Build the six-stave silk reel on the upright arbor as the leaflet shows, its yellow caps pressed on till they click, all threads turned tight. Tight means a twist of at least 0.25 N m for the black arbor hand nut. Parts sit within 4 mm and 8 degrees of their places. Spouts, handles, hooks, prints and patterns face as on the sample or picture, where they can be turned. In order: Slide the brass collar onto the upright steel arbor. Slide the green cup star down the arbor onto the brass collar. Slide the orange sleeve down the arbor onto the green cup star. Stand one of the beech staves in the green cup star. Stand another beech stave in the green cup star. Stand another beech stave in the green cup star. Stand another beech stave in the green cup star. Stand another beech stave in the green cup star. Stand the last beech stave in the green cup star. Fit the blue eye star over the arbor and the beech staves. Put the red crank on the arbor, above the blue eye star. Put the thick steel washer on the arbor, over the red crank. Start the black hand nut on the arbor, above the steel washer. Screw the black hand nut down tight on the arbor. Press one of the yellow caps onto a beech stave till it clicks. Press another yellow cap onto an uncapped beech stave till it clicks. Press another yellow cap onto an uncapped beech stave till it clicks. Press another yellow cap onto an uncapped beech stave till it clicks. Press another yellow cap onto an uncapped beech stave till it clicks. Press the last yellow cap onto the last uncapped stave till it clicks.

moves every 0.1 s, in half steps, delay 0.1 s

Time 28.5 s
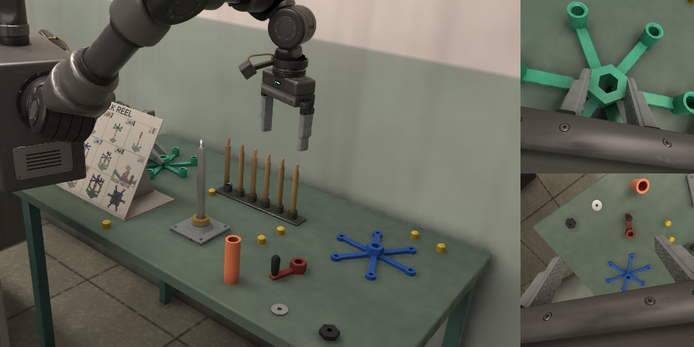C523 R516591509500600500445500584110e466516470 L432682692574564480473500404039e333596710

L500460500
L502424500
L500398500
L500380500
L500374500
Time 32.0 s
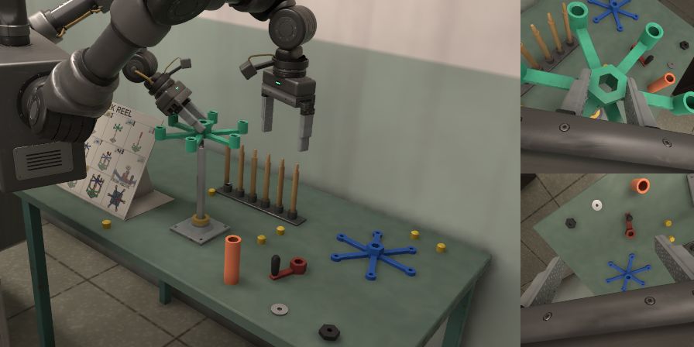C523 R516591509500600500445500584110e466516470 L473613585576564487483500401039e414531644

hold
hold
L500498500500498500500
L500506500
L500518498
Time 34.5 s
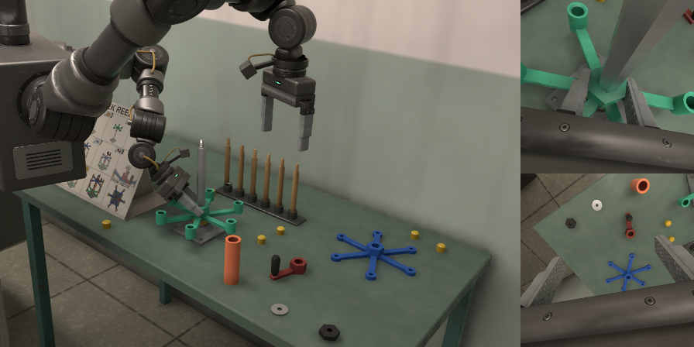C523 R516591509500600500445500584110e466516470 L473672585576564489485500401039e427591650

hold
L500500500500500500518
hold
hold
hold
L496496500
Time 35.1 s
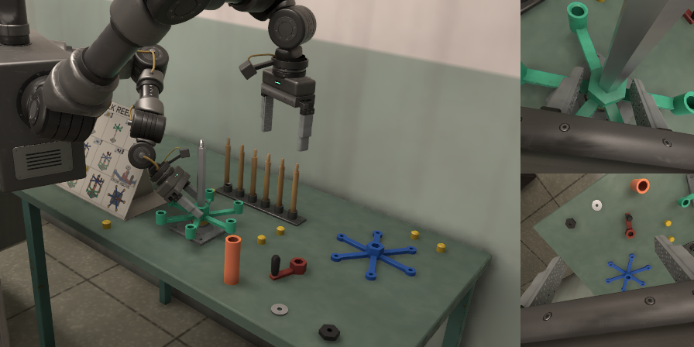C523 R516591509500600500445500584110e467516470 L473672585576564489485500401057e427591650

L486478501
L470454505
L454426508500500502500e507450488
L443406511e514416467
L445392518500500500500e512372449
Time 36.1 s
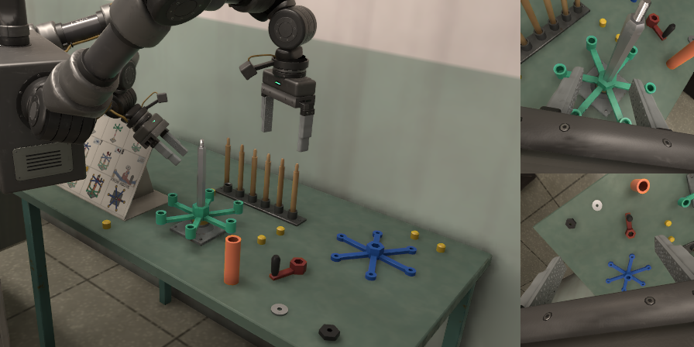C523 R516591509500600500445500584110e466516470 L457635592576564488485500401057e424553643

L512386551
L518388553
L521392557
L525394559
L527398565e410476578
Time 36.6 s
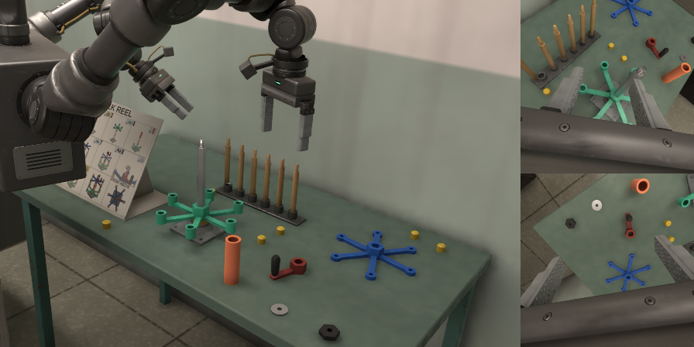C523 R516591509500600500445500584110e467516470 L461608605576564488485500401057e405535665

L531404571e415484568
L534416584
L538434592
L541468602
L541508604
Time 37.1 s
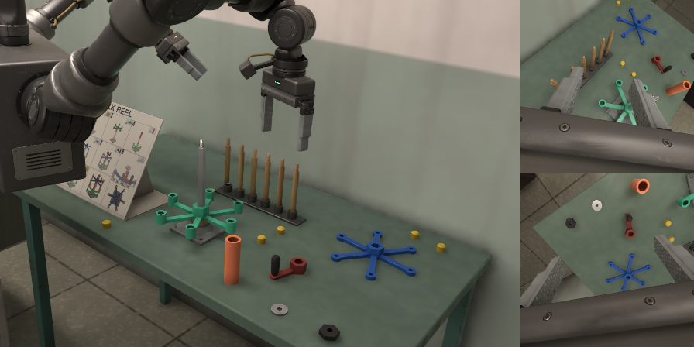C523 R516591509500600500445500584110e466516470 L469587624576564488485500401057e385533682

L538552596
L532582578e490576546
L522604553
L513614533
L505618516
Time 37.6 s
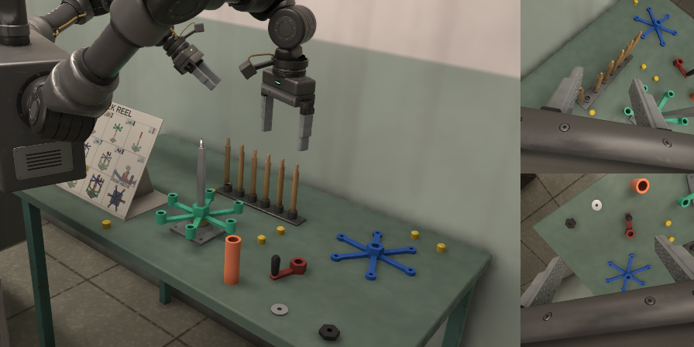C523 R516591510500600500445500584110e466516470 L476603643575564488485500401057e381550694

L504616508
L500596502
L500572500e508550506
L498538500
hold
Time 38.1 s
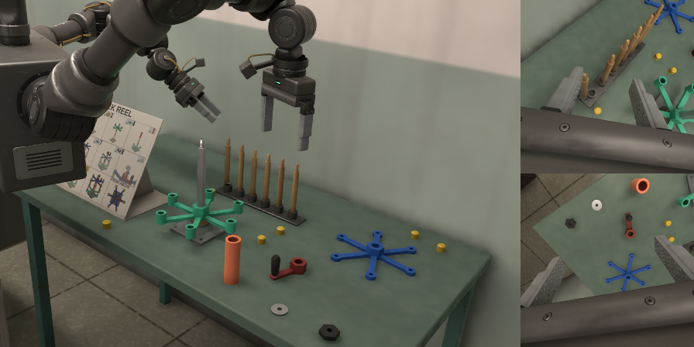C523 R516591510500600500445500584110e466516470 L477627645576564488485500401057e383568699

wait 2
L500500500
hold
R500498496500498500500
R498496492502496498500
R499494484502494498500
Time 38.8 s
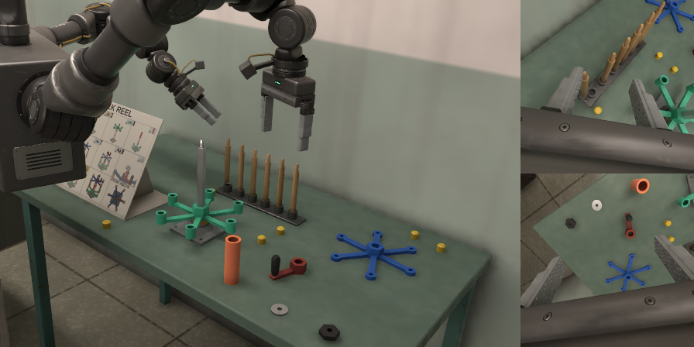C523 R516591509500600500445500584110e466516470 L477627645576564488485500401057e383569699

R497492478502490498500
R497488472502488496500
R496486466504484496500
R494486460504482494500e468500462
R490486455506478494500e464500460
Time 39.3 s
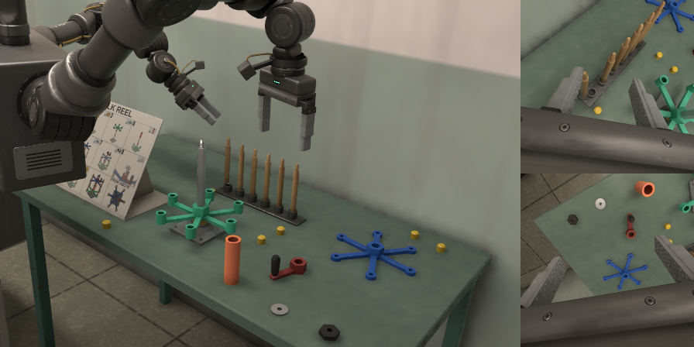C523 R516589504502600503438499579110e463516465 L477627645576564488485500401057e383569699

R488488451506474492500
R486490447506472492500
R484492445506470492500
R485496443508466492500e456516446
R480500445508462490500
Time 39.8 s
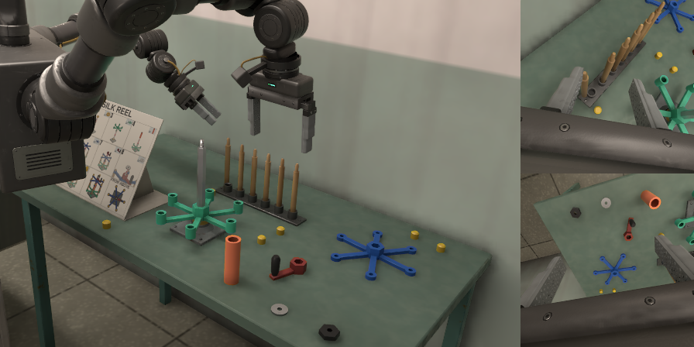C523 R513586492507599509423500563110e454519453 L477627645576564488485500401057e383569699

R478504447511458488500
R476510449511456488500
R476516451511452486500
R476522457511450484500
R475528467511446482500
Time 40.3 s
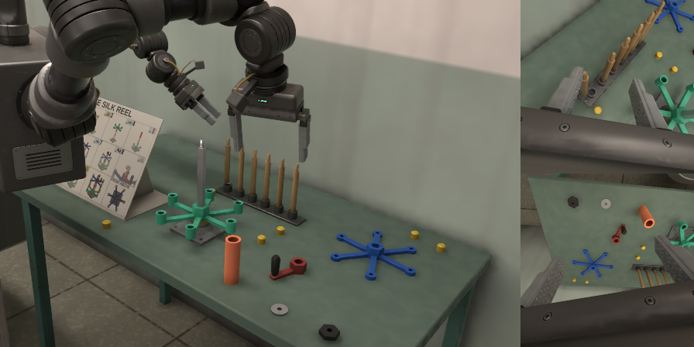C523 R508588479511597521406503533110e443527438 L477627645576564488485500401057e383569699

R475532475513442481500
R477536483513440479500e470566451
R478538493513438477500e478572455
R482540501513434473500e486576459
R483540511513432471500e492578464
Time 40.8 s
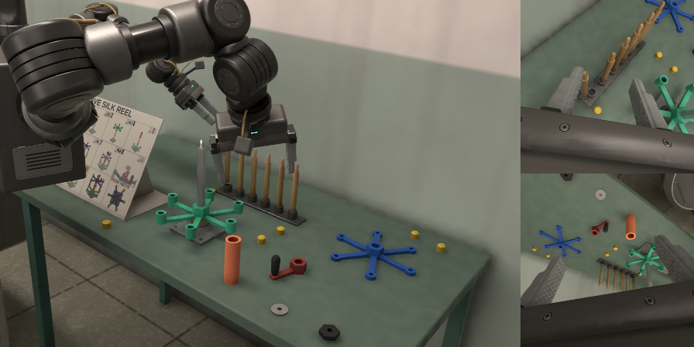C523 R502596473513592538403519486110e435542425 L477627645576564488485500401057e383569699

R485540521512430466500e499580470
R489538530512428464500e507580476
R490534538512428460500e511578482
R492530546512426458500e519574489
R494526552512428457500e522570493
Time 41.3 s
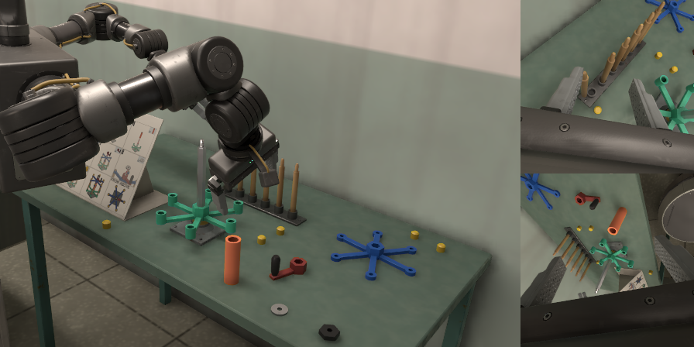C523 R499605479510583555435547440110e435561418 L477627645576564488485500401057e383569699

R496522554510428454500e532564501
R497516558510428450500e532558503
R495510558510430450500e532548507
R495504560510430450500e538544510
R495500558508434448500e537540514
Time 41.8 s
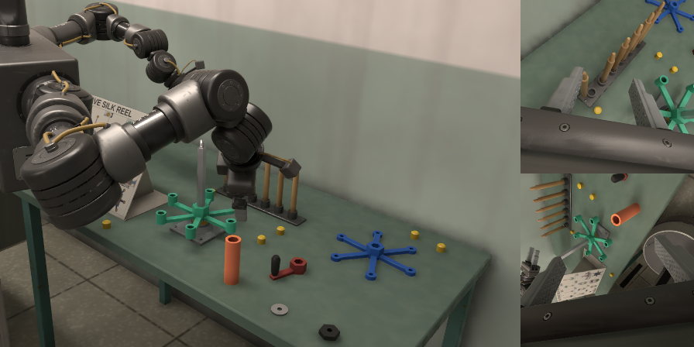C523 R498610492504575566501566425110e442576418 L477627645576564488485500401057e383569699

R495496558506436448500e541532516
R496492554506438448500e539522514
R494492550506442452500e537518518
R494490546506446452500e531514515
R494488542504448454500e533508518
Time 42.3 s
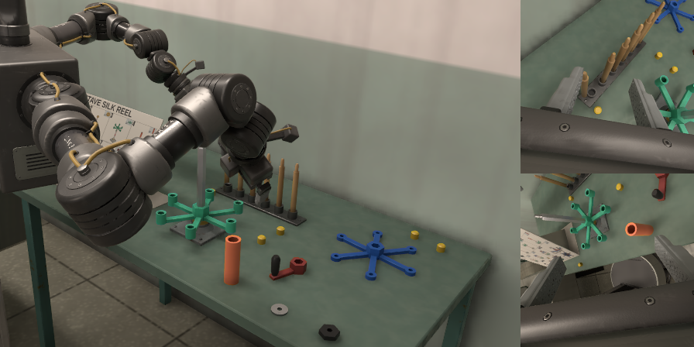C523 R497609505498570571564556447110e451584422 L477627645576564488485500401057e383569699

R494488538504452456500e529504515
R494488534504456460500e529504515
R495486532504460462500e525500513
R495486528502462464500e523494513
R493488522501466468500e518492509
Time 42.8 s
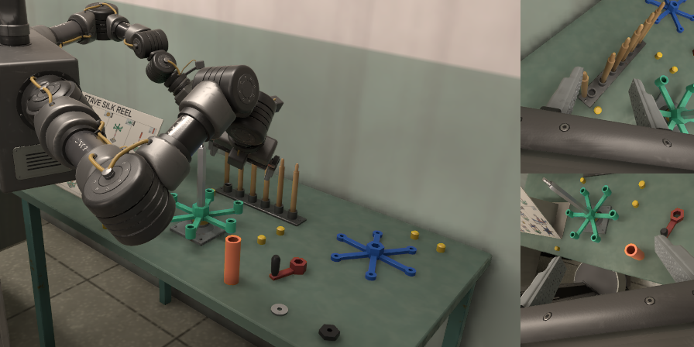C523 R496607514495569572592531477110e458585425 L477627645576564488485500401057e383569699

R495490518501472474500e516494511
R495490516501476478500e514494509
R497492512501480480500e510494506
R498494510501484484500e510496506
R498494508501488488500
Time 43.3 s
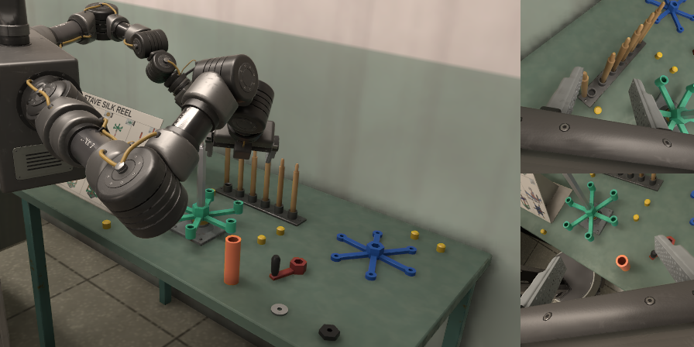C523 R495604519493570571600506504110e462583428 L477627645576564488485500401057e383569699

hold
R498498502500496498500
hold
R500500500
hold
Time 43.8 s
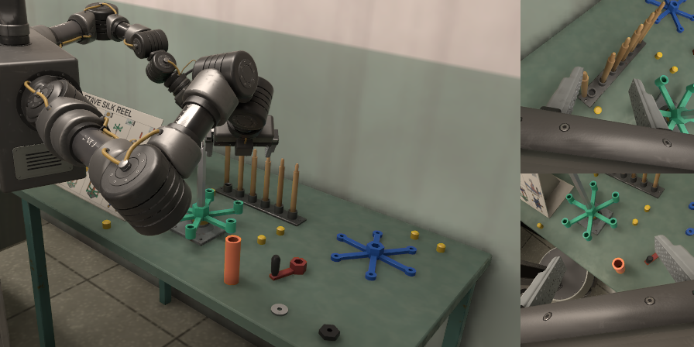C523 R494603520493570571599500510110e463583428 L477627645576564488485500401057e383569699

hold
R500522500500502500460
R500550498500502498460
R500580496500500500460
R500598496500500500460
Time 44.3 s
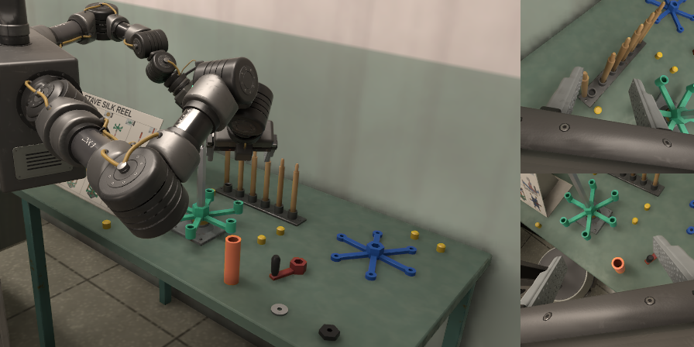C523 R494608520493571571600500509099e462584428 L477627645576564488485500401057e383569699

R500608494500500500474
R500614494
R500612490e482518489
R500612490e486518493
R500608490
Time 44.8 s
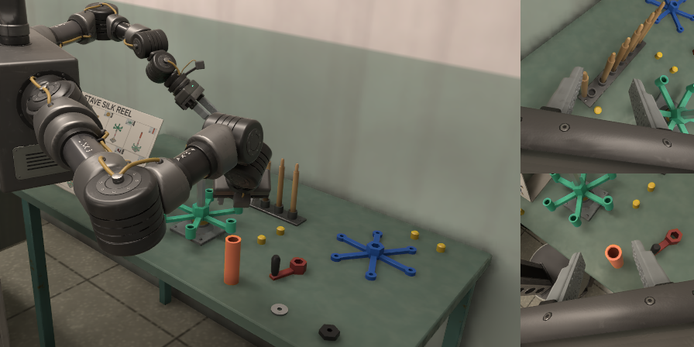C523 R495633519493571571600500510058e456589424 L477627645576564488485500401057e383569699

R500604494
R500582504
R497558514498502498500
R497528514
R498510508
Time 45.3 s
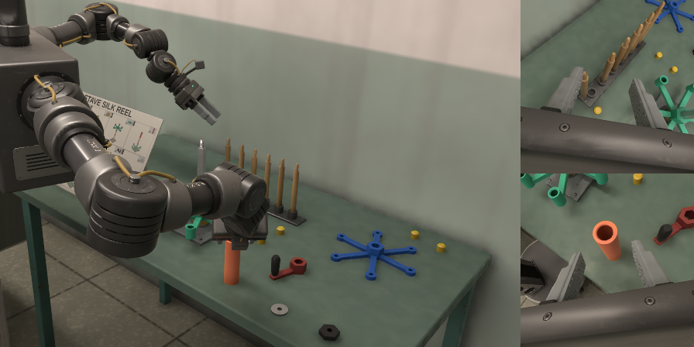C523 R495655518493571570600500509058e457590425 L477627645576564488485500401057e383569699

R500500502500500500500
hold
hold
R499514518
R496528534
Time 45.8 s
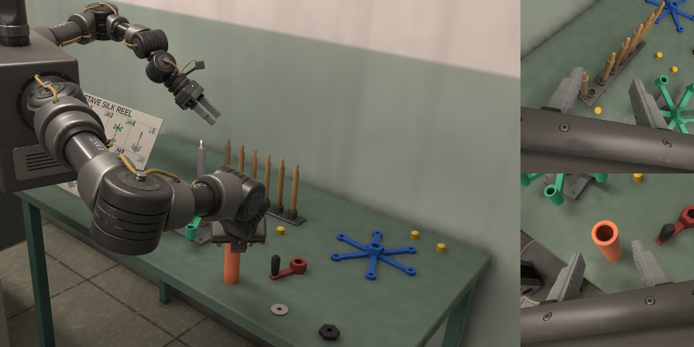C523 R494657519494571570600500509058e458589426 L477627645576564488485500401057e383569699

R496542546
R496542544
R496536538
R497526526502500500500
R497514514
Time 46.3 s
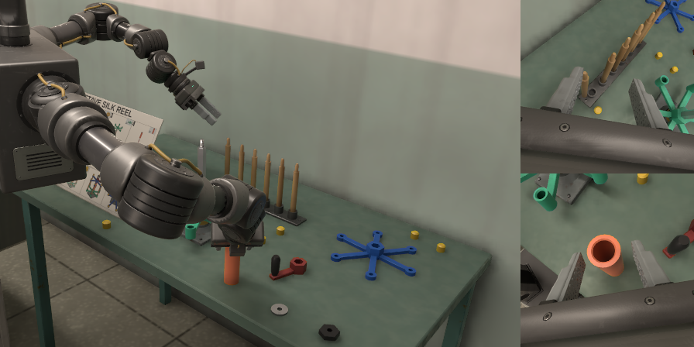C523 R494665529494571570600500509058e468586432 L477627645576564488485500401057e383569699

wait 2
R500500500
hold
R500500500500500500460
R500500500500500500460
R500500500500500500460
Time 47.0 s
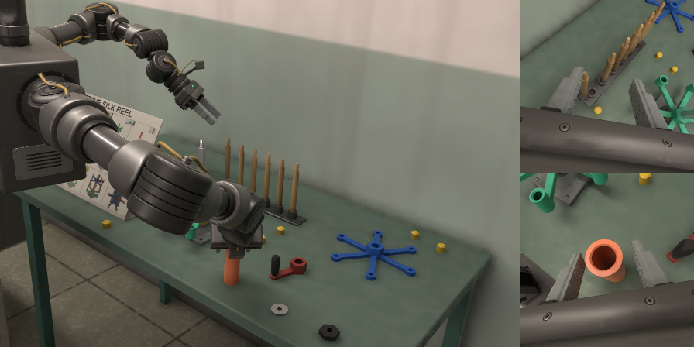C523 R493667530493571571600500509058e470586434 L477627645576564488485500401057e383569699

R500500500500500500460
R500498500500500500460
hold
R500486502
R498462502
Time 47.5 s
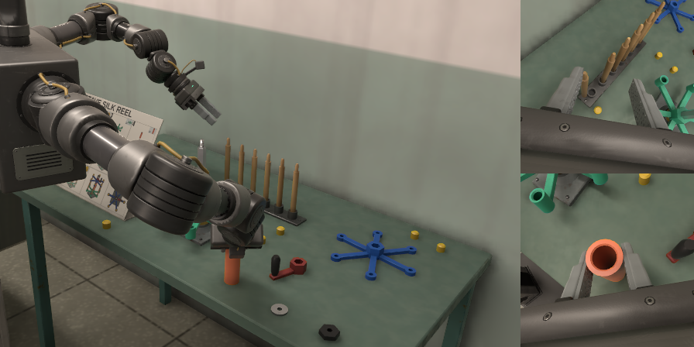C523 R493667530493571571600500509035e470586434 L477627645576564488485500401057e383569699

R496432506500498500500
R493406512
R489394526500494500500
R484390537500492500500
R480396551500488500500
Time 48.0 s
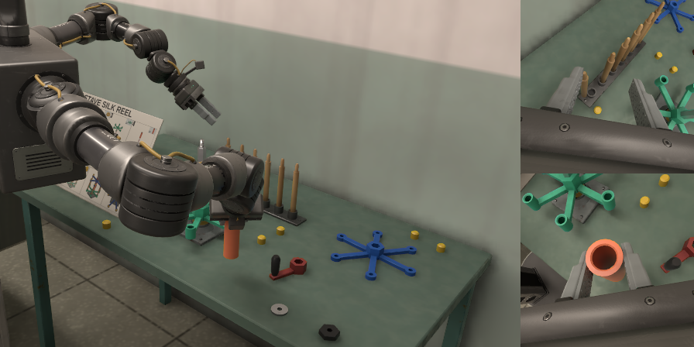C523 R492648533492571570599500512035e467585431 L477627645576564488485500401057e383569699

R475402563500486500500
R471410571500484500500
R466416579500482500500
R464420584500482500500
R464424586500482500500
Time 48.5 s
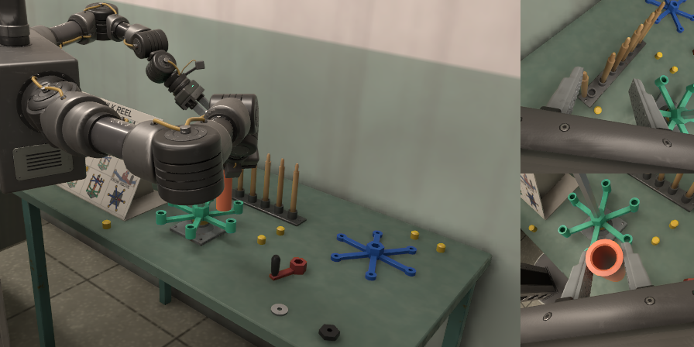C523 R485626549483571568597500524035e476577440 L477627645576564488485500401057e383569699

R464426586500482500500
R464426584502482502500
R464424586502480500500
R464424586502480500500
R464428584500482500500
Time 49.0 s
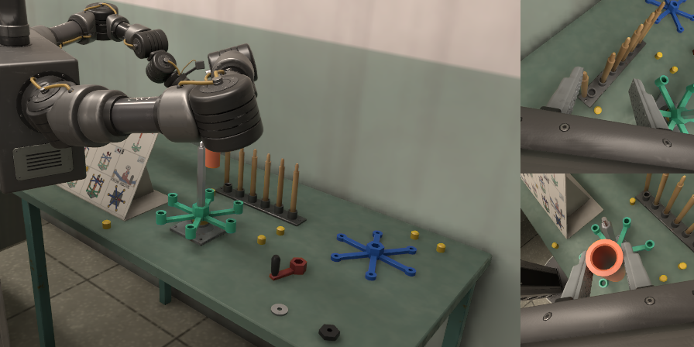C523 R477608570473571565592500539035e489563459 L477627645576564488485500401057e383569699

R464430582500484500500
R469448573500484500500
R477480555502488500500
R487504531
R495508512502498500500
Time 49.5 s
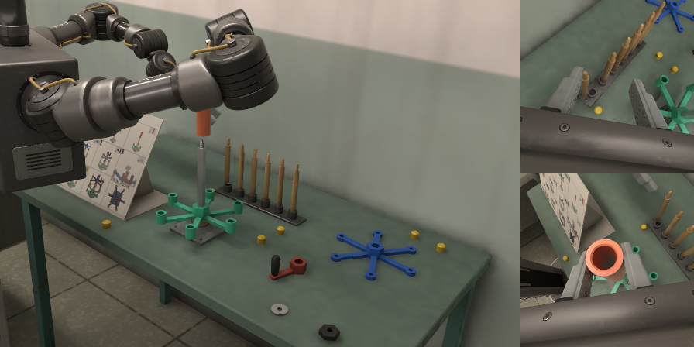C523 R469597587465571561587500550035e495551479 L477627645576564488485500401057e383569699

hold
R500500498
hold
R498502502
R498512500
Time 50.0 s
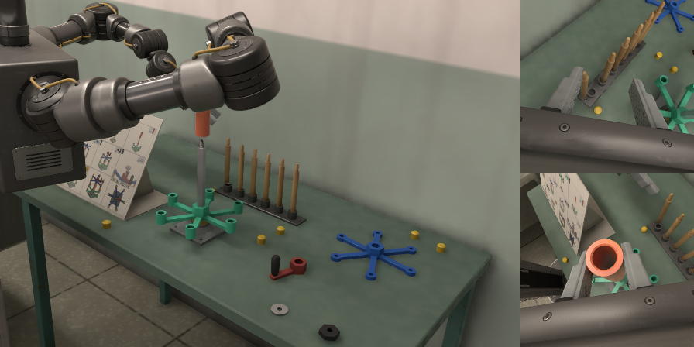C523 R469597588465571561586500550035e496552481 L477627645576564488485500401057e383569699

R498526498
R500536498
R500542500
R500540500
R500540500
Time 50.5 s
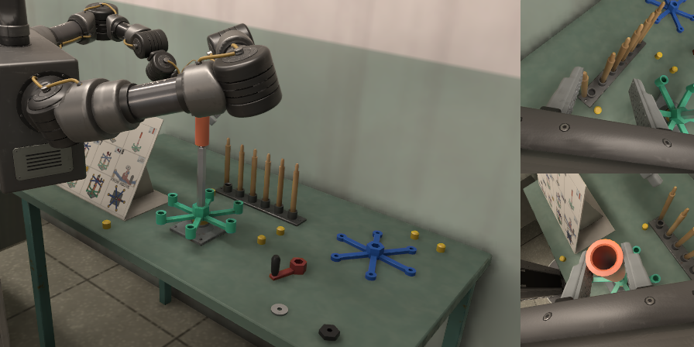C523 R469605588465571561586500550035e497555482 L477627645576564488485500401057e383569699

R500552500
R500570500e510530506
R500588498
R500600498
R500606500
